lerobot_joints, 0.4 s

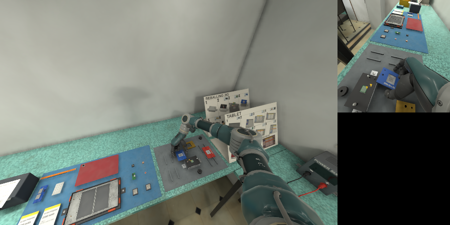R joints 63 47 -80 61 115 -84 -64, 490 -252 20, -48 -6 -88, 14 98 -15, 43, tips 15 7 124, 15 86 125, 6 44 74, -10 40 66, -21 39 60. Torso joints 768. Base. Camera 135 -36 651, 75 -29 -60, -37 -93 0
{"j1.pos": 62.6, "j2.pos": 46.9, "j3.pos": -80.3, "j4.pos": 61.3, "j5.pos": 115.2, "j6.pos": -84.0, "j7.pos": -63.9, "grip.pos": 45, "thumb_x.pos": 15.0, "thumb_y.pos": 6.8, "thumb_z.pos": 124.3, "index_x.pos": 15.2, "index_y.pos": 86.4, "index_z.pos": 125.4, "middle_x.pos": 5.9, "middle_y.pos": 43.9, "middle_z.pos": 74.3, "ring_x.pos": -10.3, "ring_y.pos": 40.4, "ring_z.pos": 66.4, "little_x.pos": -21.0, "little_y.pos": 39.5, "little_z.pos": 59.6, "t1.pos": 768.1, "forward.pos": 0.0, "left.pos": 0.0, "turn_left.pos": 0.0}

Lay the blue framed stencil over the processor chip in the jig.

{"j1.pos": 62.8, "j2.pos": 47.1, "j3.pos": -80.4, "j4.pos": 61.9, "j5.pos": 114.9, "j6.pos": -84.0, "j7.pos": -63.4, "grip.pos": 38, "thumb_x.pos": 15.0, "thumb_y.pos": 13.3, "thumb_z.pos": 124.3, "index_x.pos": 14.9, "index_y.pos": 81.3, "index_z.pos": 125.4, "middle_x.pos": 5.9, "middle_y.pos": 43.8, "middle_z.pos": 74.3, "ring_x.pos": -10.3, "ring_y.pos": 40.4, "ring_z.pos": 66.5, "little_x.pos": -21.4, "little_y.pos": 39.7, "little_z.pos": 59.4, "t1.pos": 768.0, "forward.pos": 0.0, "left.pos": 0.0, "turn_left.pos": 0.0}
